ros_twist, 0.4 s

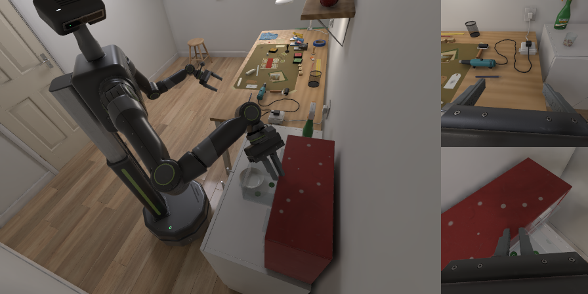R 453 -661 1122, 9 -65 -75, -99 -14 0, 16. L 621 250 950, 67 -53 -52, -67 -73 -11, 110. Camera 212 -964 1665, 18 67 -72, 90 -41 -15

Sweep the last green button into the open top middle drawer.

right_twist: {linear: {x: -0.004, y: 0.054, z: 0.128}, angular: {x: -0.15, y: -0.03, z: 0.22}}
right_gripper: {position: 0.066}
left_twist: {linear: {x: 0.000, y: 0.000, z: 0.000}, angular: {x: 0.00, y: 0.00, z: 0.00}}
left_gripper: {position: 0.110}
